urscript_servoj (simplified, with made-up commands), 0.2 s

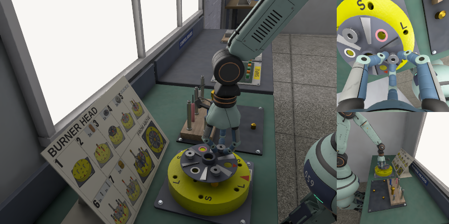R joints 8 10 126 2 36 161, 357 -54 964, 1 0 -100, -99 -16 0, 22, tips 0 -19 146, 18 9 145, -16 8 147. Torso joints 282. Base. Camera 542 529 1448, -5 -86 -51, -99 9 -5
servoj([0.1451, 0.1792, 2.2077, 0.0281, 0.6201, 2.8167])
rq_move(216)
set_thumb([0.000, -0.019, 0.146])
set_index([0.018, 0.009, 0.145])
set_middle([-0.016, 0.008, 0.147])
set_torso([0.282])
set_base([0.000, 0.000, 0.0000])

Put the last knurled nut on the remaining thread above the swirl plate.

servoj([0.1498, 0.1826, 2.2066, 0.0252, 0.6163, 2.8091])
rq_move(240)
set_thumb([0.000, -0.020, 0.146])
set_index([0.018, 0.010, 0.145])
set_middle([-0.017, 0.008, 0.147])
